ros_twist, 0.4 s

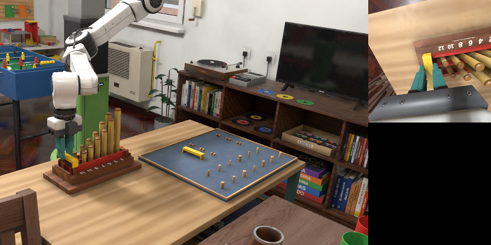R 585 -562 102, 0 0 -100, -1 100 0, 19. Base. Camera 1621 -1225 658, -61 72 -33, 74 66 8

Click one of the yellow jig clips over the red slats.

twist: {linear: {x: 0.000, y: -0.001, z: -0.021}, angular: {x: 0.02, y: 0.01, z: -0.01}}
gripper: {position: 0.000}
cmd_vel: {linear: {x: 0.000, y: 0.000}, angular: {z: 0.000}}
